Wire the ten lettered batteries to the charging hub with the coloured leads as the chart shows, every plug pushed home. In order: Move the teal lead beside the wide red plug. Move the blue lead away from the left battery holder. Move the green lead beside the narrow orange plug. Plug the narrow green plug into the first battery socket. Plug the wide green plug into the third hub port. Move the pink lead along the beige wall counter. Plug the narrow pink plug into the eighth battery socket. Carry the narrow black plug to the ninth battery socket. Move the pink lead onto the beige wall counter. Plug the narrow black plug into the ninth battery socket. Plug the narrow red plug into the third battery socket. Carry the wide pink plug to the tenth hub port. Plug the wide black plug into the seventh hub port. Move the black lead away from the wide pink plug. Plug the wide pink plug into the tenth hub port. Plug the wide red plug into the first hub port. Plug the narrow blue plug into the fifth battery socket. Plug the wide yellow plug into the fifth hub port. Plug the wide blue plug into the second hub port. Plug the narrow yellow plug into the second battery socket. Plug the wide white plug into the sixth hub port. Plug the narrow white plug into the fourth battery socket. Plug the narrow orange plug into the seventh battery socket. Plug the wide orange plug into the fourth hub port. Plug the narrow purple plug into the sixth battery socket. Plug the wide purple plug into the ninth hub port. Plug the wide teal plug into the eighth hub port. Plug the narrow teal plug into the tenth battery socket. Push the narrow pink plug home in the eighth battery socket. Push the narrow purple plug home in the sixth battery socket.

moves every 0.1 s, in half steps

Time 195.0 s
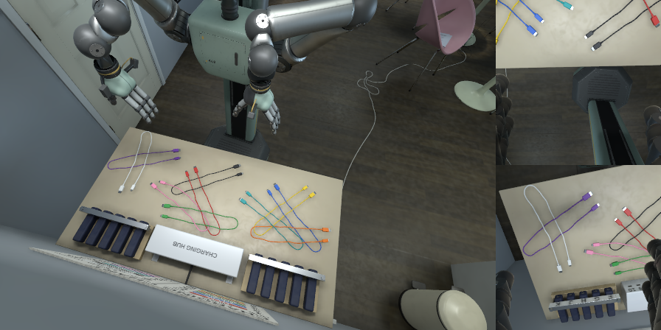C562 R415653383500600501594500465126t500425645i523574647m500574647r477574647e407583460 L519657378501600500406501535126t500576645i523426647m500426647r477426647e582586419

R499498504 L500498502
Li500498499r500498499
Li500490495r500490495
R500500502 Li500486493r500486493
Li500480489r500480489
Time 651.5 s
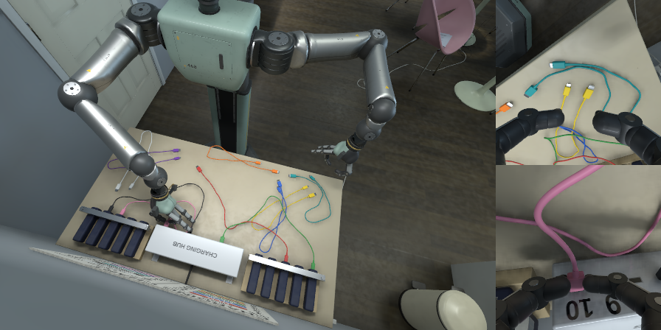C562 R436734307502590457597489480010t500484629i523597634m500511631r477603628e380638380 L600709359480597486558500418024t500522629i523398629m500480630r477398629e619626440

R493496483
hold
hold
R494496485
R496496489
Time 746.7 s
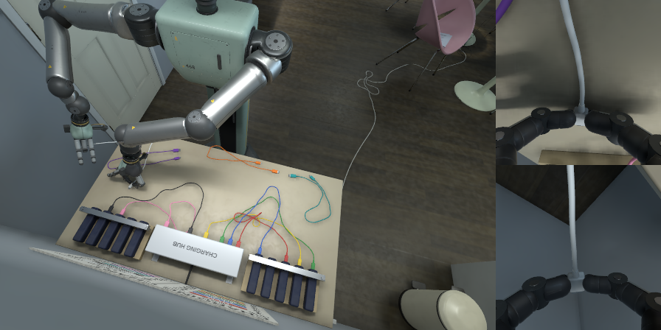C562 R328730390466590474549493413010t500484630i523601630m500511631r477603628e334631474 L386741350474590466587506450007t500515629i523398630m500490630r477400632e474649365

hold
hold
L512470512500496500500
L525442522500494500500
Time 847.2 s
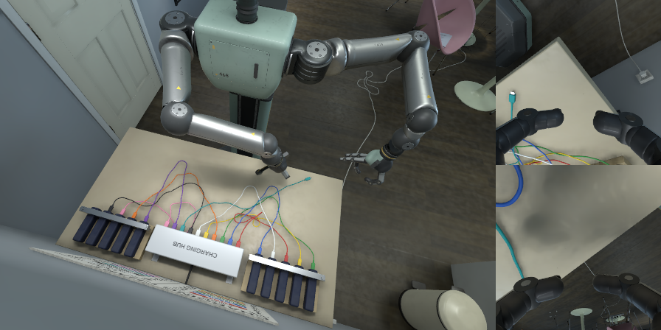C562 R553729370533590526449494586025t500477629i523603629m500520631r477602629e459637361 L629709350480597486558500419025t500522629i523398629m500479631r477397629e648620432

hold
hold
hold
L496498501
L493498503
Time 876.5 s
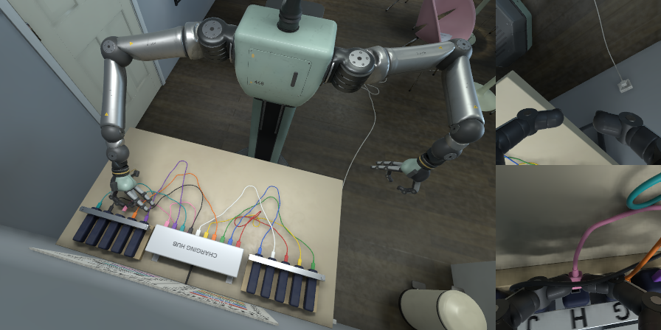C562 R390735323498575434599490486006t500486631i523603628m500509632r477606626e395638434 L661709342480597486558500419025t500522629i523398629m500479631r477397629e681620422

R503498517494500501500
R502498510
R501498504
hold
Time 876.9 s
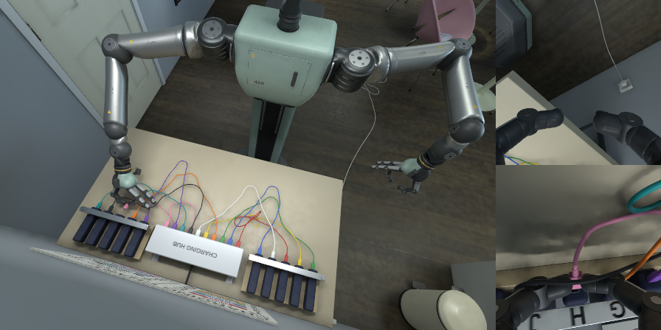C562 R391735325498573432599491486006t500486631i523603628m500509632r477606626e395638436 L661709342480597486558500419025t500522629i523398629m500479631r477397629e681620422

hold
hold
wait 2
R500498500
hold
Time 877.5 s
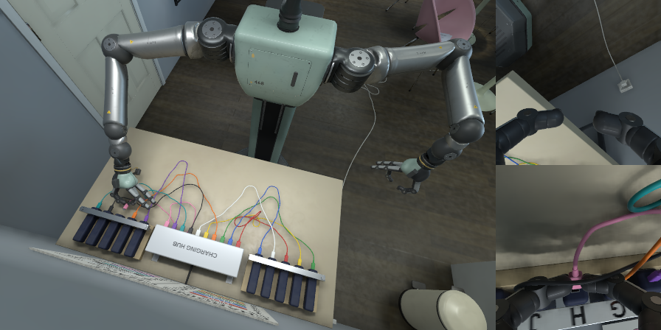C562 R391735325498573432599491486006t500486631i523603628m500509632r477606626e395638436 L661709342480597486558500419025t500522629i523398629m500479631r477397629e681620422

hold
hold
R500494500512500498500
R500492498525502496500
R499488494529504494500
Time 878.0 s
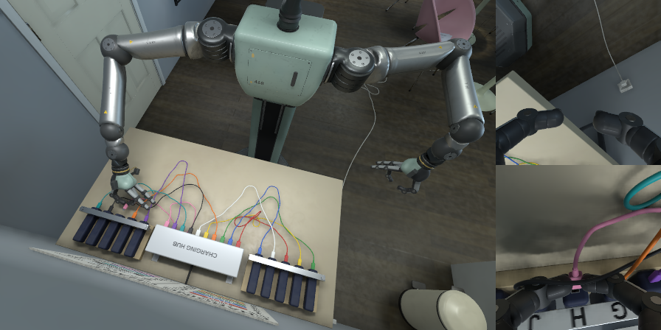C562 R391735324499579439598490485006t500486631i523603628m500509632r477606626e395637433 L661709342480597486558500419025t500522629i523398629m500479631r477397629e681620422

R499490496527502494500
R500492498519502497500
hold
hold
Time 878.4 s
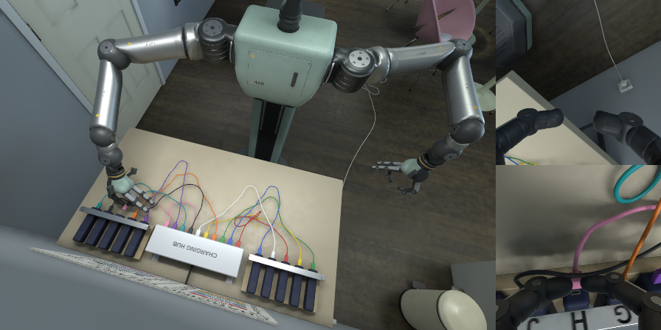C562 R391734324500587450598490482006t500486631i523603628m500509632r477606626e396636427 L661709341480597486558500419025t500522629i523398629m500479631r477397629e681620422

hold
R497500493504498499500e503494480
R496500485509498497500
R497498483509500497500
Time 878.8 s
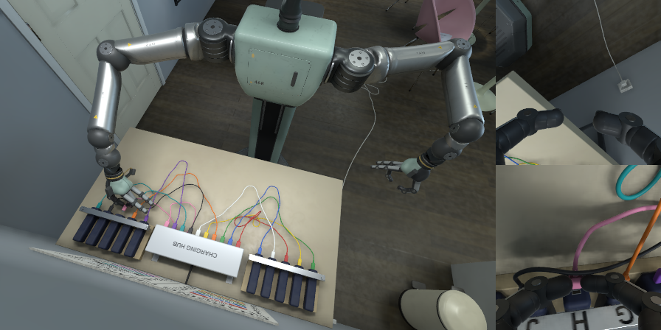C562 R390734322501588453598489482006t500486631i523603628m500509632r477606626e396636423 L661709342480597486558500419025t500522629i523398629m500479631r477397629e681620423

R498498488
R497498491500500500500
R497498493
R499498496
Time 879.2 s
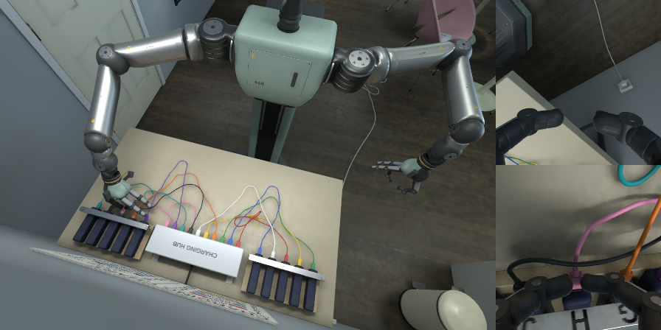C562 R390734320502589454598489482006t500486631i523603628m500509632r477606626e397636420 L661709342480597486558500419025t500522629i523398629m500479631r477397629e681620423

R501498496
R499498496
R497498495
R497498491
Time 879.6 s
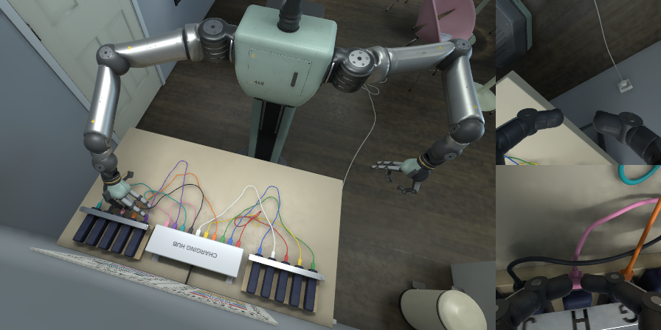C562 R389734320502589455598489482006t500486630i523603628m500510632r477606626e397636420 L661709342480597486558500419025t500522629i523398629m500479631r477397629e681620422

R496498487
R497496481
R495496477
R495496477
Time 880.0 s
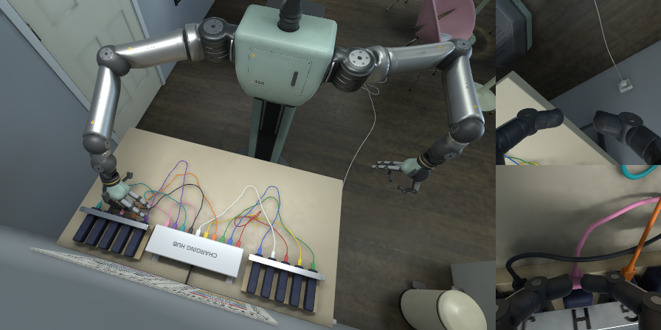C562 R389734318502589455598489482006t500486630i523603628m500510632r477606626e398636418 L661709342480597486558500419025t500522629i523398629m500479631r477397629e681620422

R497496483
hold
hold
R498496488
R498496490
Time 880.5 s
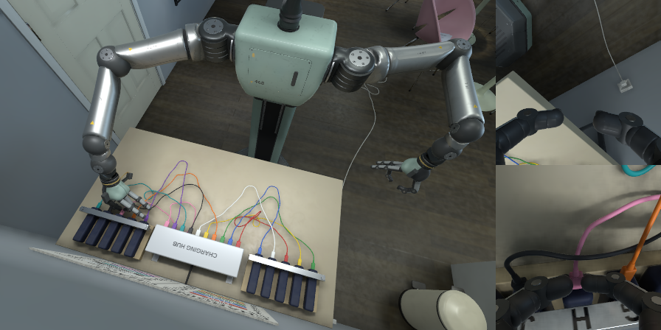C562 R389734318502589455598489482007t500486630i523603628m500510632r477606626e398636417 L661709342480597486558500419025t500522629i523398629m500479631r477397629e681620422

hold
hold
R501496494t500509495m500486492r500499500
R500496498t500499500m500499500r500501500
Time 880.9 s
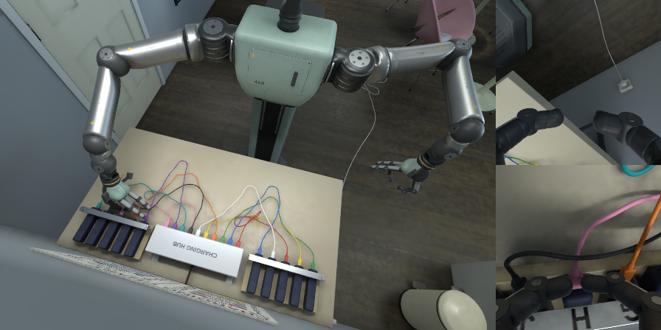C562 R389734318502589455598489482007t500486630i523603628m500510632r477605627e397636418 L661709342480597486558500419025t500522629i523398629m500479631r477397629e681620422

Rm500501500
R500496498t500499500r500502498
R502486500t500498500m500502500r500501499
R501474504t500498500m500502500r500499501
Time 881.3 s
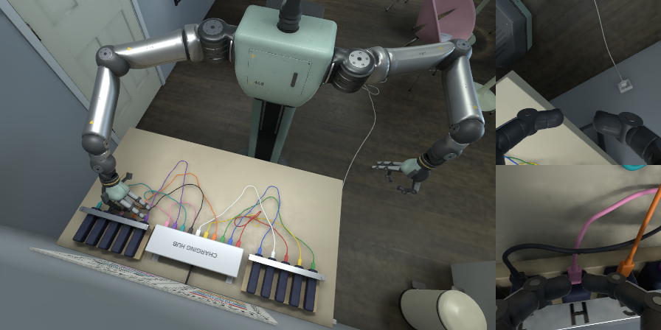C562 R389732317502589454598489482009t500484630i523603628m500511632r477606626e397636418 L661709341480597486558500419025t500522629i523398629m500479631r477397629e681620423

R503460509t500495500m500505500r500499501
R504454511t500493499i500500501m500509499r500499501
R509446505t500493499m500509499r500499502
R520450499502500502500t500496499m500506499r500498502
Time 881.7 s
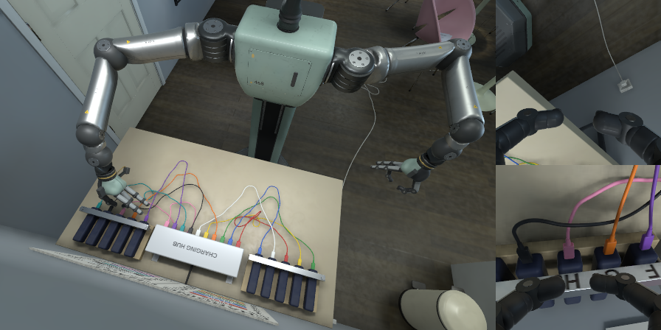C562 R391721319501589454598489482023t500478629i523604628m500519631r477605627e396633422 L661709342480597486558500419025t500522629i523398629m500479631r477397629e681620423

R555478486e503488482
R590510478503498505500i500499501
R599522475503498505500
R586522479503498505500t500501500
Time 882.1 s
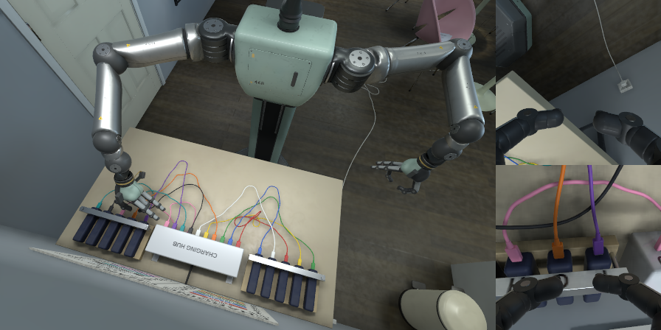C562 R409723314499590456598493483026t500477629i523603629m500520631r477601630e398632416 L661709341480597486558500419025t500522629i523398629m500479631r477397629e681620422

R556526488
R527532496
R508522501
hold
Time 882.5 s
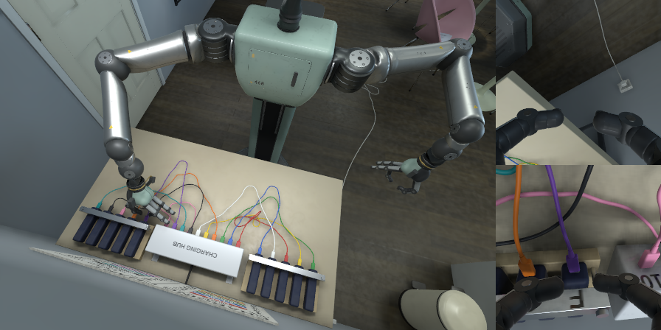C562 R414728312498590457598494483025t500478629i523603629m500520631r477601631e399635411 L661709342480597486558500419025t500522629i523398629m500479631r477397629e681620423

hold
hold
R500506502498496500500t500501500m500498500
R498516502498492502500m500497499r500501499
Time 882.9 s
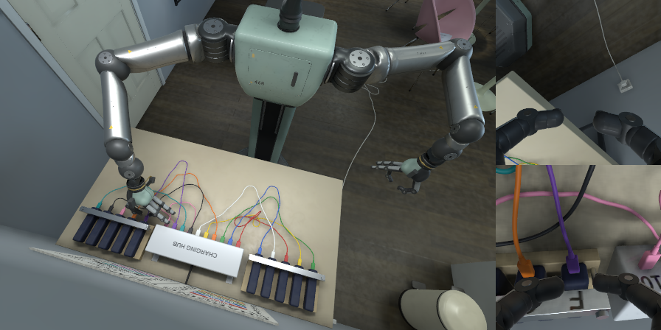C562 R414730312499590456599494485024t500478629i523603629m500520631r477601631e399635412 L661709342480597486558500419025t500522629i523398629m500479631r477397629e681620423

R496524501496488501500t500506498i500497502m500490496r500499501
R498522500494486501500t500502500i500499500m500498500r500502498
R497518504t500504498i500499501m500494497r500501499
R497510504496496499500t500499501i500502498m500503502r500503498
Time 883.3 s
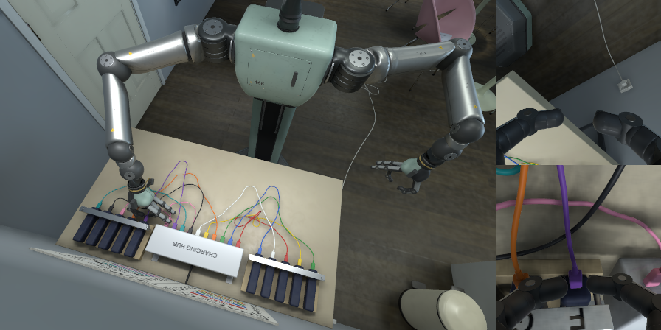C562 R414734312502589454600494493015t500482628i523602630m500514629r477600631e399637412 L661709342480597486558500419025t500522629i523398629m500479631r477397629e681620423

Rr500503497
R500502502500500500500t500499501r500502498
R500500502t500499501
Ri500502498
Rt500502500i500504496m500498500
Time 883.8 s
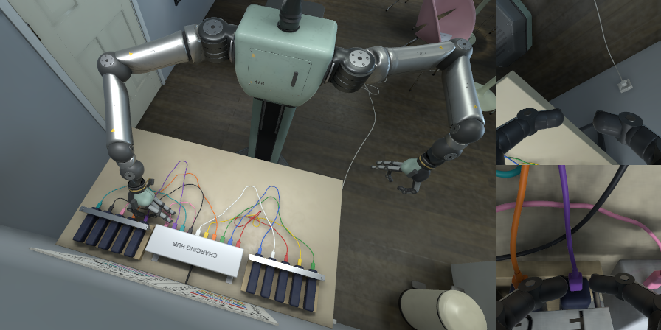C562 R414734312502588453600494493018t500481629i523598633m500517631r477603629e399637413 L661709341480597486558500419025t500522629i523398629m500479631r477397629e681620423

R498500502t500506500m500495500
Rt500505500
R498500502t500504500m500495500
Rt500503500m500495500
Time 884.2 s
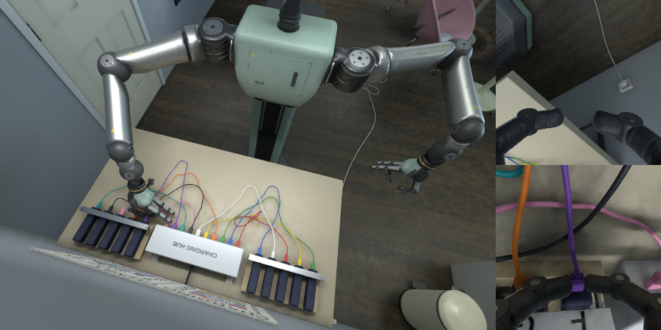C562 R413735312502588453600494493009t500486629i523598633m500512631r477603629e399638413 L661709342480597486558500419025t500522629i523398629m500479631r477397629e681620422

Rt500503500m500495500
Rt500502498i500504496m500495497
Rt500503498i500503498m500494496r500497503
R500500502i500502498m500493496r500496504
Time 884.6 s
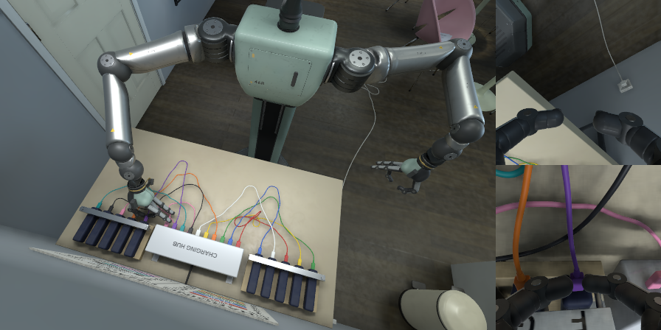C562 R413735312502588453600494493007t500486629i523598633m500511631r477602629e399638413 L661709342480597486558500419025t500522629i523398629m500479631r477397629e681620423

Ri500501499
Rt500504498r500498502
Ri500496503m500492496r500499501
Rt500505497m500491495r500499501
Rt500506497i500495504m500490495
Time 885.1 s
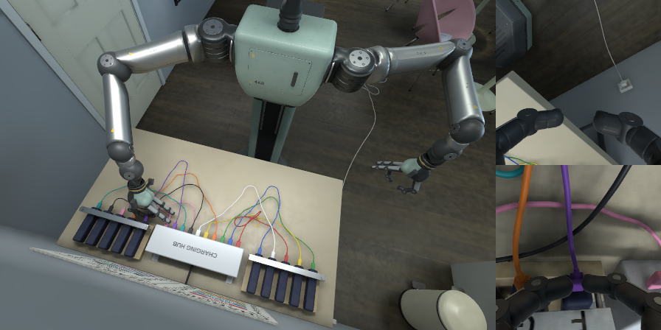C562 R413735312502588453600494493007t500486629i523597634m500511631r477599633e399638413 L661709342480597486558500419025t500522629i523398629m500479631r477397629e681620423

hold
Rt500507496i500495503m500489494r500498501
Ri500495504m500488493r500496503
Rt500508495i500494504m500487492r500496503
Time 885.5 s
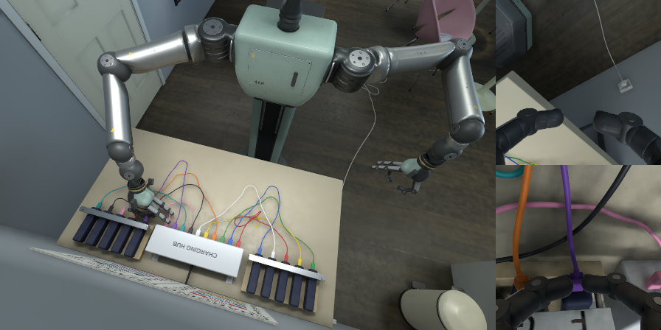C562 R413735312502588453600494493007t500486629i523593637m500511631r477596635e399638413 L661709342480597486558500419025t500522629i523398629m500479631r477397629e681620423

Ri500493504r500493505
Rt500509495i500495503m500486492
Ri500494503m500485491r500494504
Rt500510494i500493504m500484490r500495503
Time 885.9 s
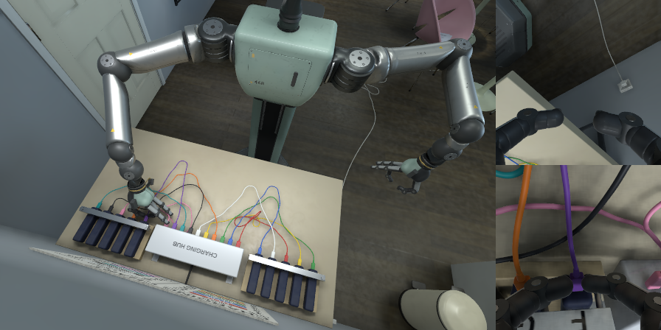C562 R414735312502588453600494493007t500486629i523589639m500510631r477590639e399638413 L661709342480597486558500419025t500522629i523398629m500479631r477397629e681620423

Ri500494503
Rt500511493m500483489
Rt500512493i500498501m500482488
Ri500499500m500481488
Rt500513492i500500501m500481487
Rm500480486
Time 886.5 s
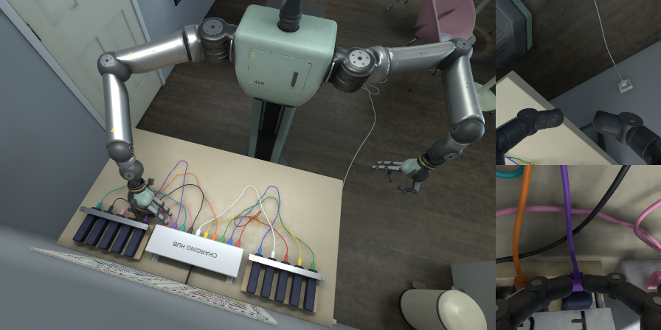C562 R413735312502588453600494493007t500486629i523586641m500510631r477586641e399638413 L661709342480597486558500419025t500522629i523398629m500479631r477397629e681620423

Rt500514491i500499501m500479485
Rm500478485r500498501
Rt500511493i500498501m500483489r500496502
Ri500496502r500496502
Rt500510494i500495503m500484490r500496502
Ri500507495r500507496
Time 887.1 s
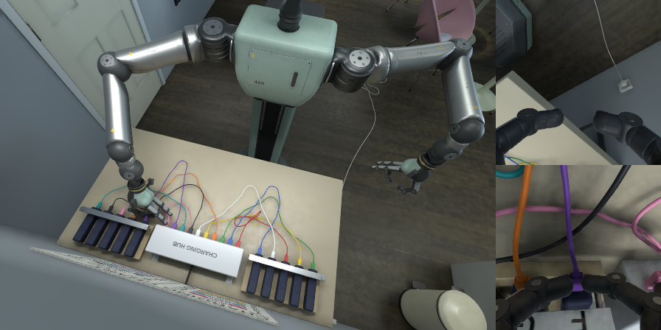C562 R413735312502588453600494493007t500486630i523585642m500510631r477583643e399638413 L661709342480597486558500419025t500522629i523398629m500479631r477397629e681620422

Ri500516489r500516489
Rr500517489
Ri500512490r500514489
Rr500509492
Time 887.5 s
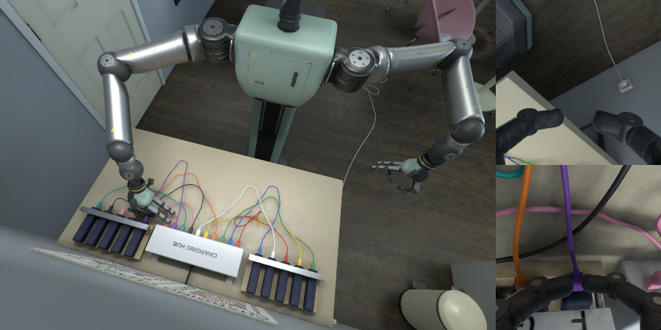C562 R413735312502588453600494493007t500486630i523600631m500510631r477599632e399638413 L661709342480597486558500419025t500522629i523398629m500479631r477397629e681620422

Ri500504496r500505496
Ri500506495
hold
hold
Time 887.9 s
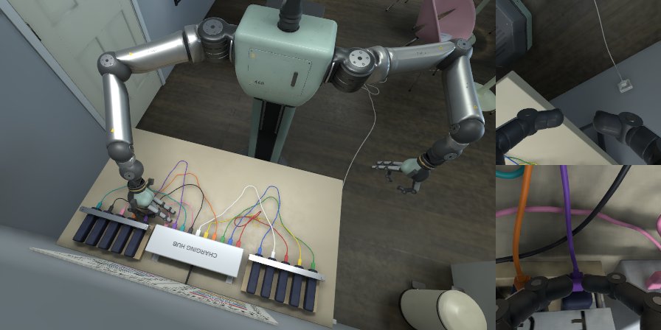C562 R413735312502588453600494493007t500486630i523603628m500510631r477604628e399638413 L661709342480597486558500419025t500522629i523398629m500479631r477397629e681620422

hold
R502496498510514500500e509490471
R505492493518526499500
R502492486512520498500
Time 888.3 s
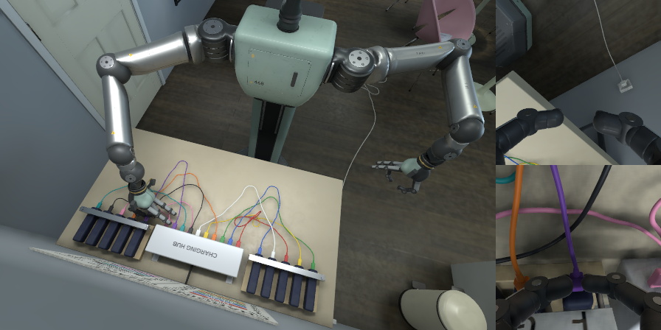C562 R414734312499592460598494483007t500486630i523606626m500510631r477604628e401636408 L661709342480597486558500419025t500522629i523398629m500479631r477397629e681621423

R498494484
R497496483500500500500
R495496483
hold
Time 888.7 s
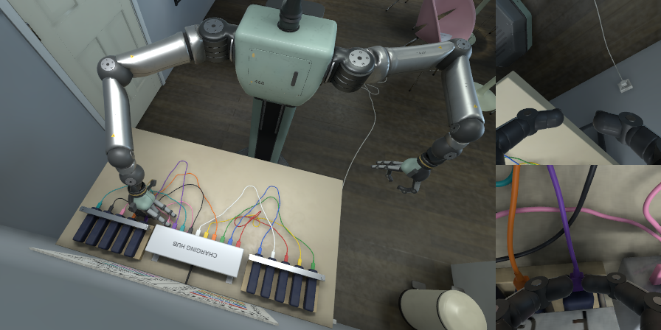C562 R414734312498593463598494480007t500486629i523606626m500511631r477604628e402636405 L661709342480597486558500419025t500522629i523398629m500479631r477397629e681621422

hold
R498496490
R497496491
R499496494
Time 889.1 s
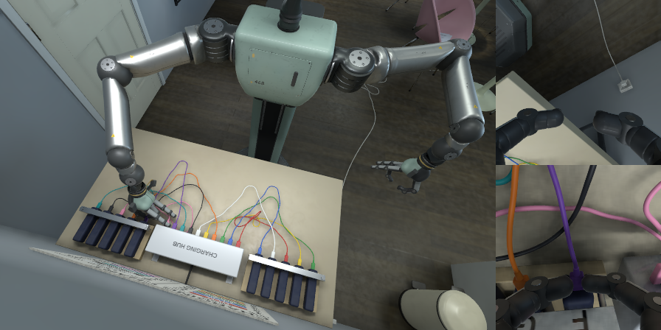C562 R414734311498593462598494480007t500486629i523606626m500511631r477604628e402636405 L661709342480597486558500419025t500522629i523398629m500479631r477397629e681621422

hold
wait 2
R499496496t500505497i500499501m500491495
R500496498t500500499i500500501m500499500
Rt500499500m500501500
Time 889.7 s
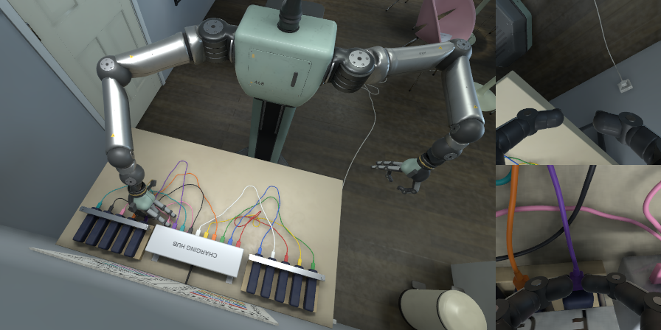C562 R414734311498592462598494480007t500486629i523605626m500510631r477604628e401636406 L661709342480597486558500419025t500522629i523398629m500479631r477397629e681621422

R500494498t500499500
R500484500t500499500m500502500
R500468502t500498500i500501499m500502500
R499452506t500495500i500501499m500506500
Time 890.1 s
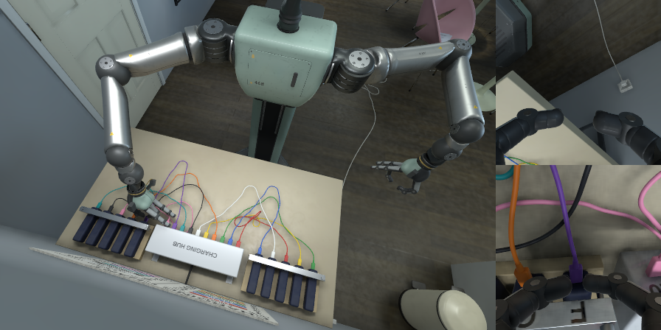C562 R414731311498592462598494481009t500485629i523604628m500512631r477604628e401635407 L661709341480597486558500419025t500522629i523398629m500479631r477397629e681620423

R500440510t500492500i500499500m500509500
R500438514502496500500t500494500i500499501m500508499r500499501
R496440524502488500500
R491454561508470501500
